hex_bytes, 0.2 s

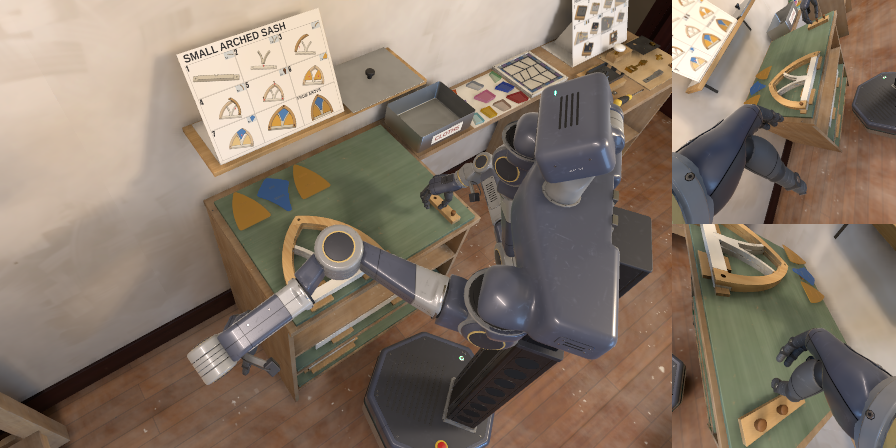R 380 1220 956, -1 100 0, -98 -1 18, 26, tips 15 26 125, 24 67 125, 6 68 126, -10 40 66, -22 39 60. L -143 1035 389, 0 100 -1, -27 0 -96, 96, tips 15 12 123, 21 -106 124, 4 -106 125, -13 -107 122, -28 -104 102. Base. Camera 1314, 3 81 58, 100 -4 0

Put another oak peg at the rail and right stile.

6C06DA84D800800800BA38008008008008008008008008008008008008008008007FF7FC7FF800800800000800800800800800800800800800800800800800800800800800800
